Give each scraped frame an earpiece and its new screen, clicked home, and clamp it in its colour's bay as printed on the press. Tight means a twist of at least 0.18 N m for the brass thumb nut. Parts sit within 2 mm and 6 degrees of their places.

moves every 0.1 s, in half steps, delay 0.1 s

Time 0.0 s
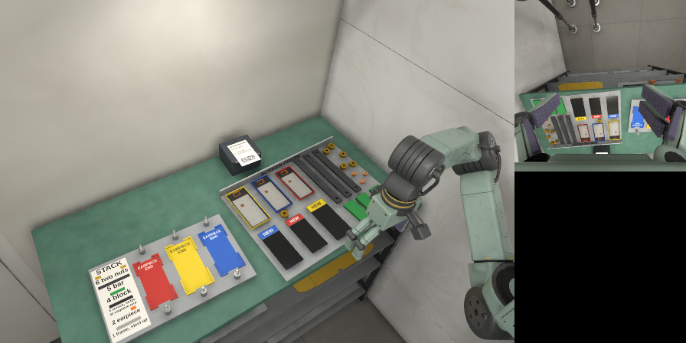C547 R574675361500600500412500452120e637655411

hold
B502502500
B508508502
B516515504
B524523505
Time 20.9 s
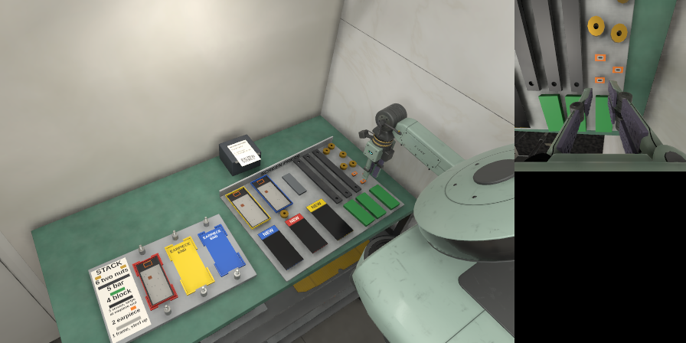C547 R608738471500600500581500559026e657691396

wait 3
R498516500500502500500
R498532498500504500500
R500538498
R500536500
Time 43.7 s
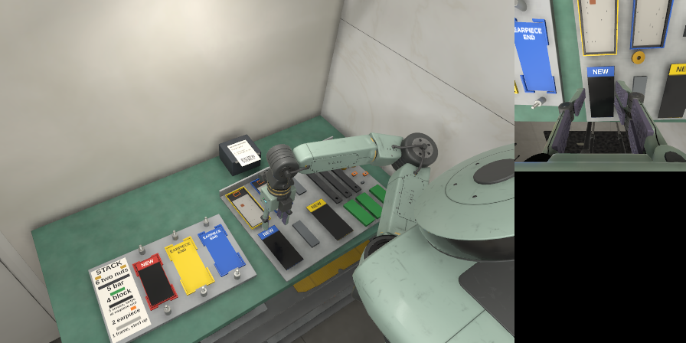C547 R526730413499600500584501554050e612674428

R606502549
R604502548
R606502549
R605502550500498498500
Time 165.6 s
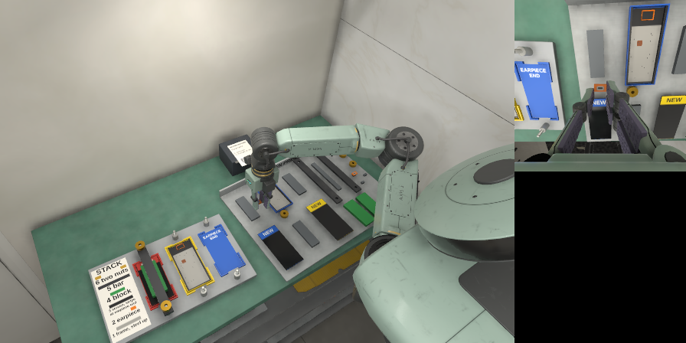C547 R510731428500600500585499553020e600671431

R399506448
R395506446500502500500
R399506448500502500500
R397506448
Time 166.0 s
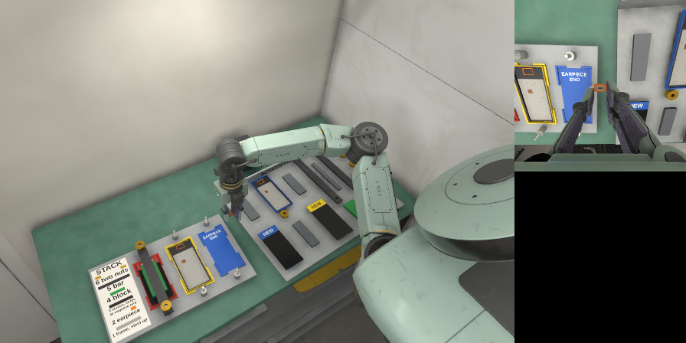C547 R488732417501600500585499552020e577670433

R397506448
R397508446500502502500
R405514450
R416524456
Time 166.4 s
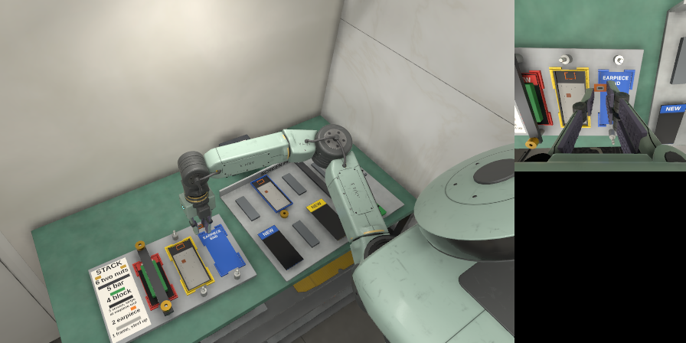C547 R467734406501600500586499551020e554671429

R443536473
R476544490
R494532499
hold
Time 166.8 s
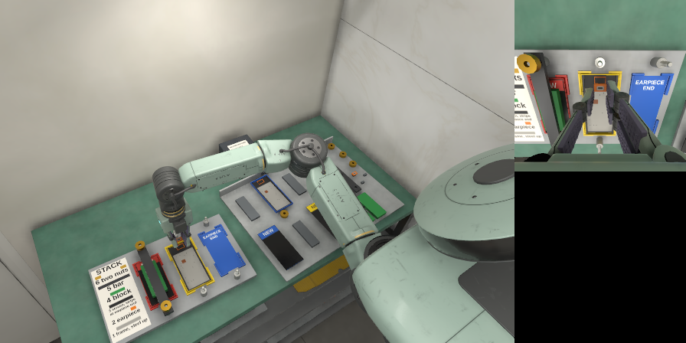C547 R454741399501600500586500551020e541675425

hold
hold
hold
hold
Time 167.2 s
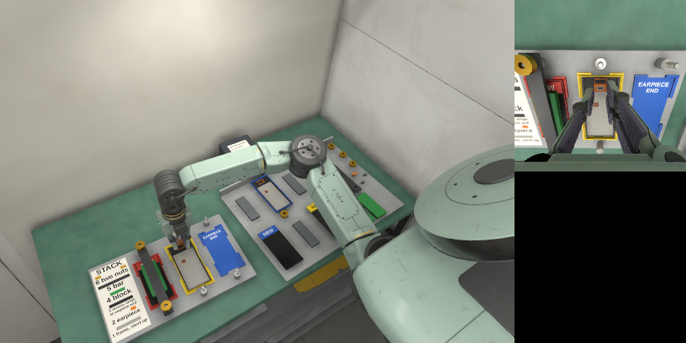C547 R454742399500600500586500551020e541676425

hold
R502516500
R502530500
R500530502
R500522502
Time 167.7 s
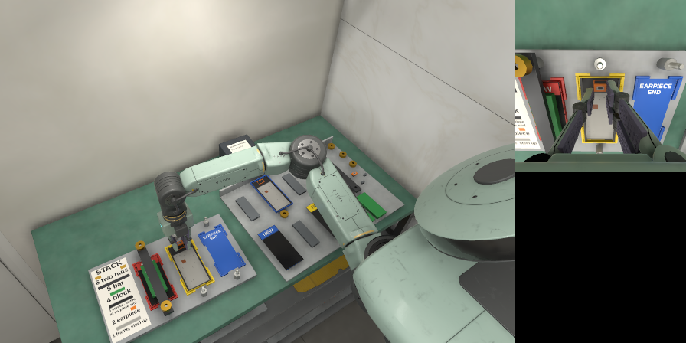C547 R454745399500600500586500551020e541677425

R500510500
hold
hold
R500500500500500500505
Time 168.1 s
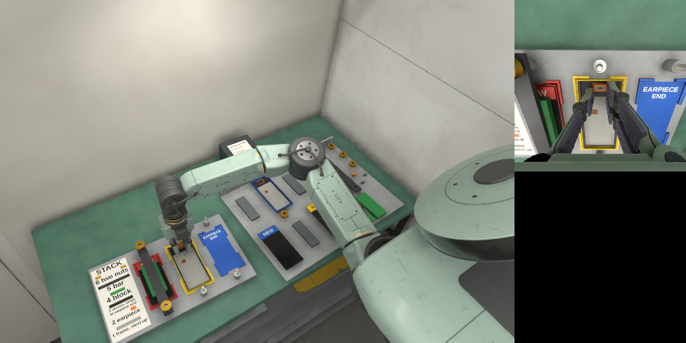C547 R454748399500600500586500551020e540678426

hold
hold
hold
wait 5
R500478500
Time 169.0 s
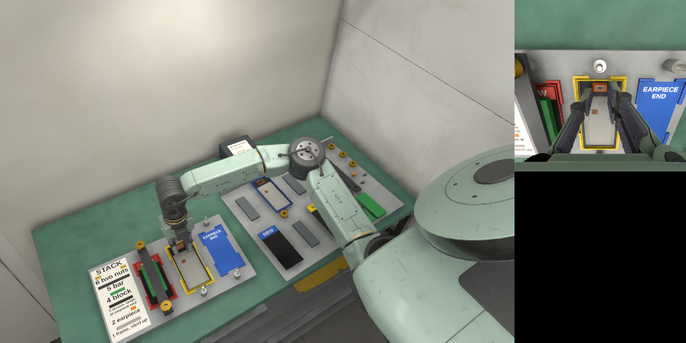C547 R454748399500600500586500551025e540678426

R502452500500500500504
R515434505
R537434510500500500514e537472508
R567454519
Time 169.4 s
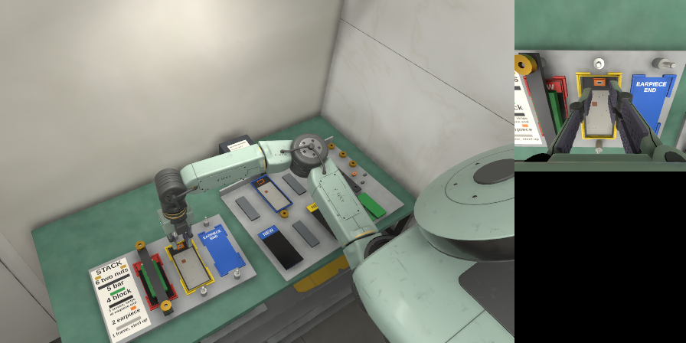C547 R455740399500600500586500551029e542674425

R591478525500498500517
R602492529
R606492530500498498514
R604492528498498498500
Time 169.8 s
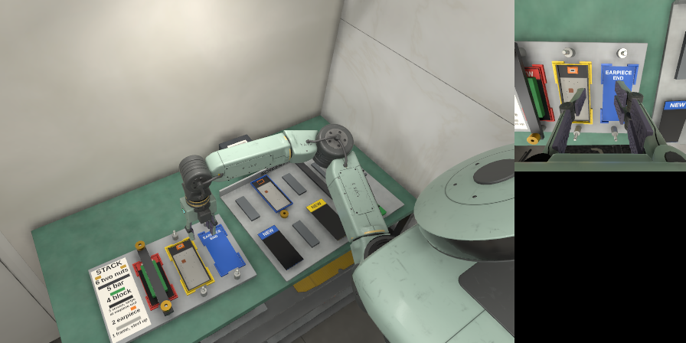C547 R473733404499600500586501552049e560670430

R606494528498498498514
R606496530
R606496530500498498511
R608496531e612512493
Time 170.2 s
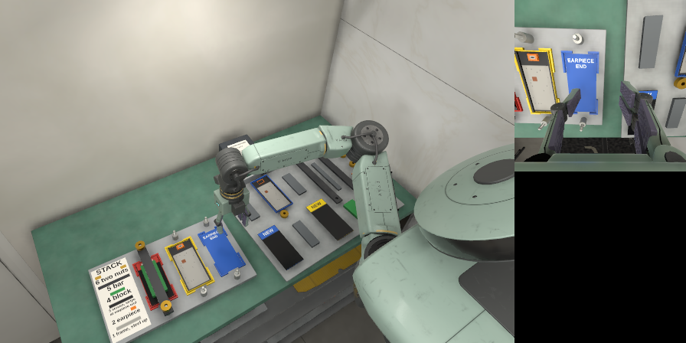C547 R494731410499600500585500553066e583668432

R606498528498496498507
R606502530
R606504530
R604504528500498500500
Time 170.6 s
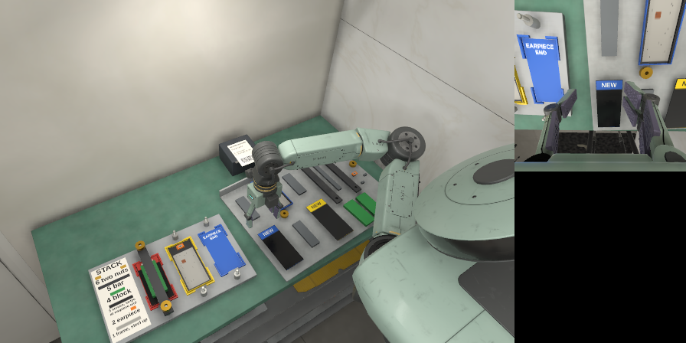C547 R517731416500600500584500555077e607671429

R606506530
R606506530500498498500
R604508530500498498500
R606510530
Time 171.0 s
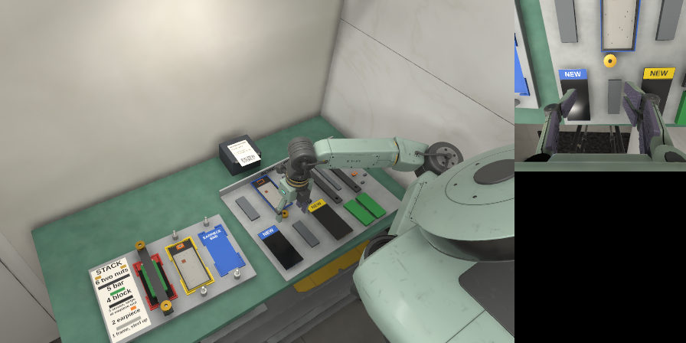C547 R539732422500600500583500556077e630676420

R606510528500498498500
R603508527e577534431
R594510527500498498500
R567518519
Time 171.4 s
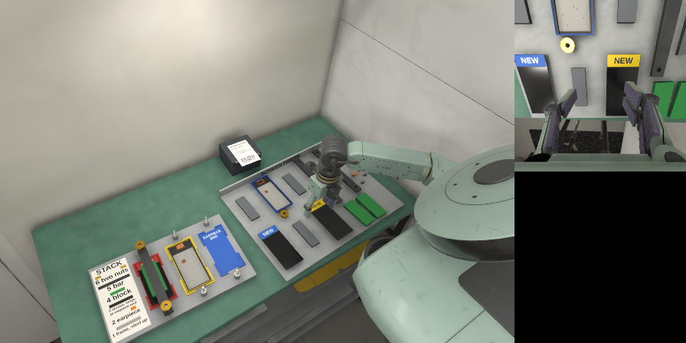C547 R561734428500600501582500557077e648682405

R537524510
R515518505
hold
R500500500
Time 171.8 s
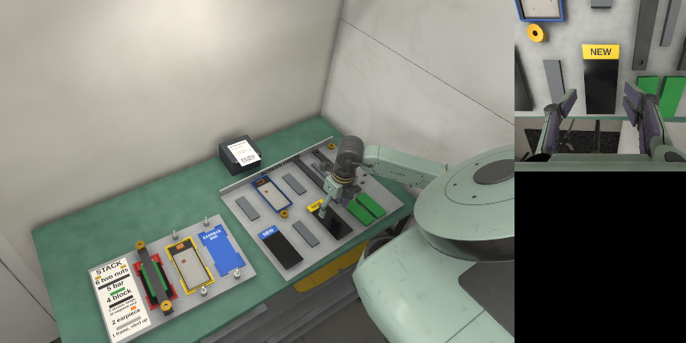C547 R571737431500600500582500557077e655687398

hold
hold
hold
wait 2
R500518500
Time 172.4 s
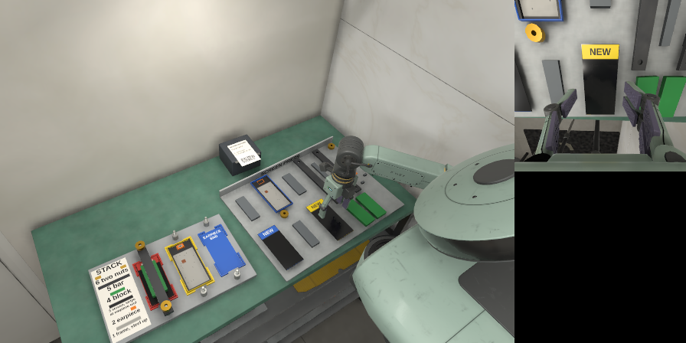C547 R571738431500600501582499557077e654687398

R500536500
R500548500
R500544500
R500536500
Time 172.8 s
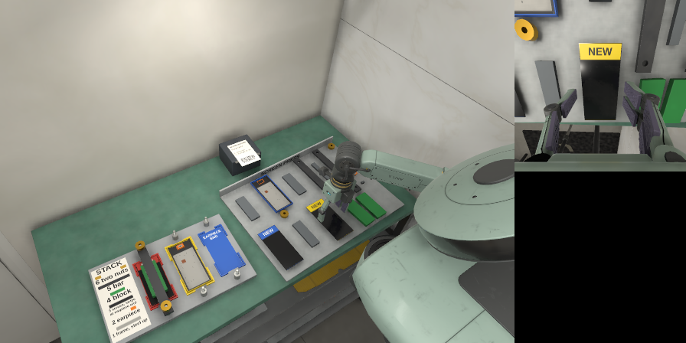C547 R571744431500600500582500557077e655690398

R500526500
R500514500
R500504500
hold
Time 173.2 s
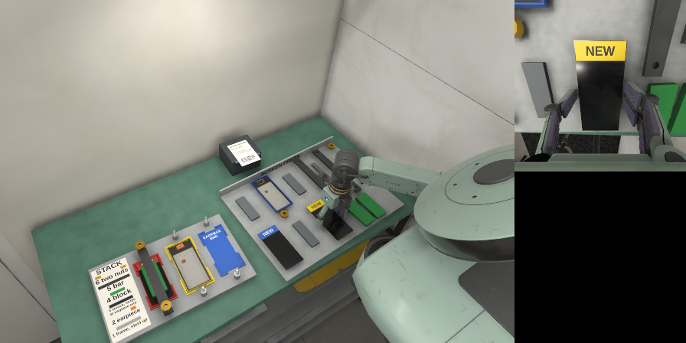C547 R571750431500600500582500557077e655692399

hold
R500500500500500500491
hold
hold
hold
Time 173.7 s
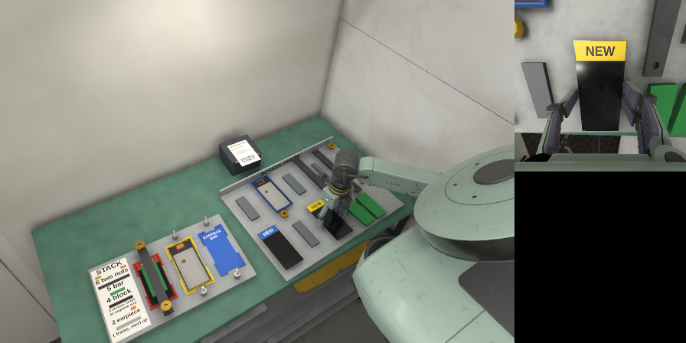C547 R571750431500600501582500557070e655692398

hold
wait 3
R500476500
R494452499
R477434491
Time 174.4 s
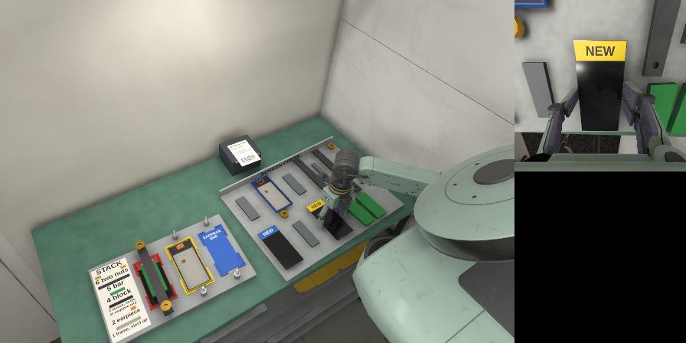C547 R571748431500600500582500557070e655692398

R457432482
R430448472498502500500
R411472466
R402488461
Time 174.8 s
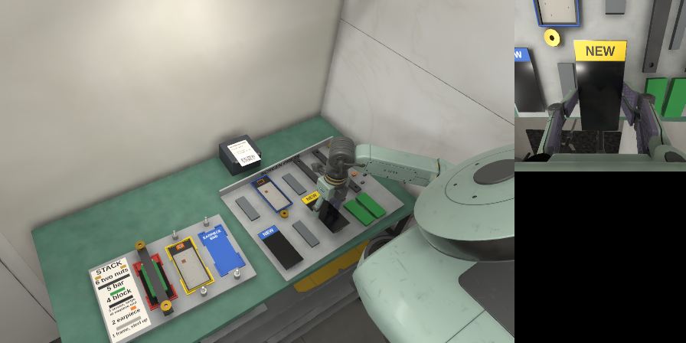C547 R562735428500600500582499557070e649683404

R397490458500502502500e415474569
R401492459
R399494459500502502500
R401496459500502500500
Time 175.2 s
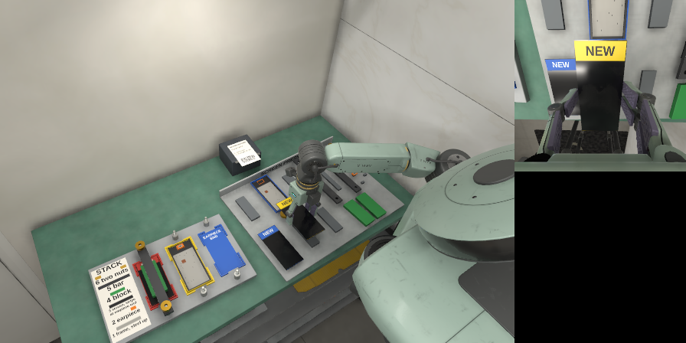C547 R541732419500600500583500556070e631676419

R397496458
R399496459500502502500
R399498459500502502500
R399500459500502502500e382510533
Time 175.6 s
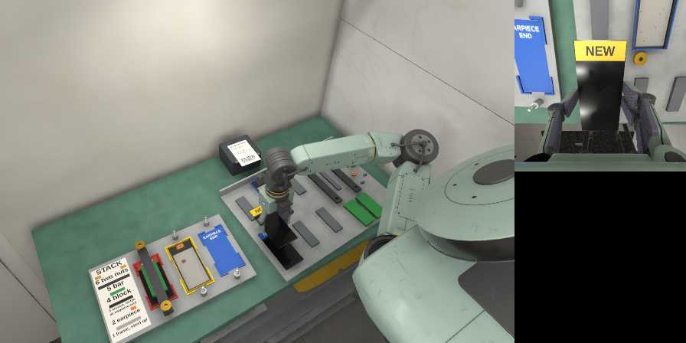C547 R520732411501600500584499555070e608670428

R396502460500502502500e380528530
R396506460500502502500e381522518
R399508459e385504503
R401506459500502502500e391500494
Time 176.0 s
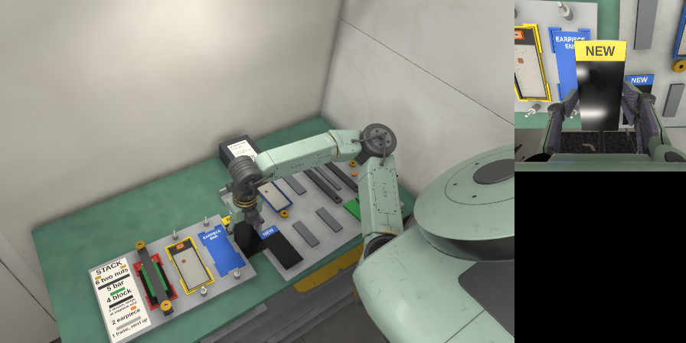C547 R498732402501600500585500553070e583672434

R399508459
R400508461500502502500
R402510461
R409522465502502500500
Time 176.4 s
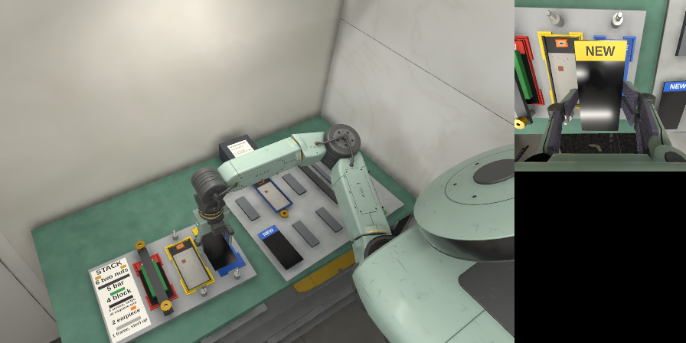C547 R477734393501600500585500552070e559672431

R427536471
R456544484500502502500
R480544496
R498528502
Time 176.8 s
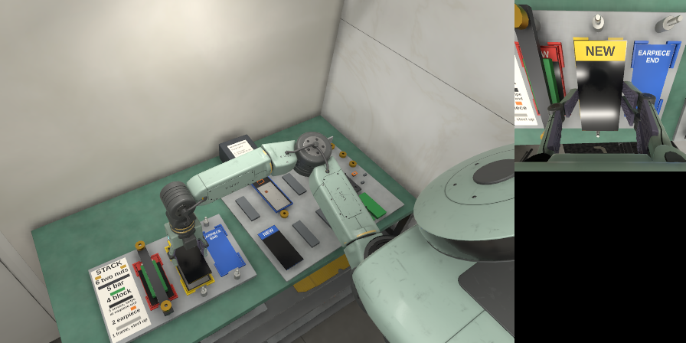C547 R462740387501600500586499551070e543675426

hold
hold
hold
hold
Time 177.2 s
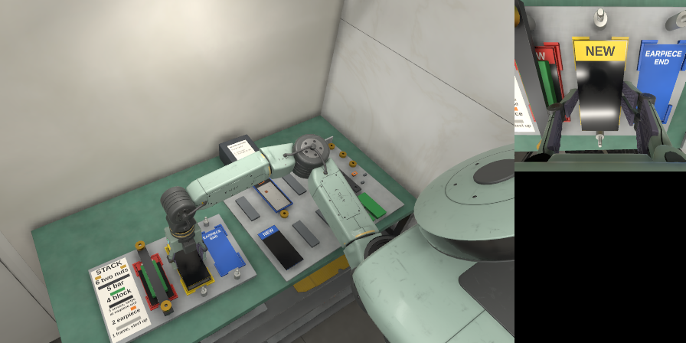C547 R461744387500600500586500551070e543677426

hold
R500500500
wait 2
R500510500
R500518500
R500518500
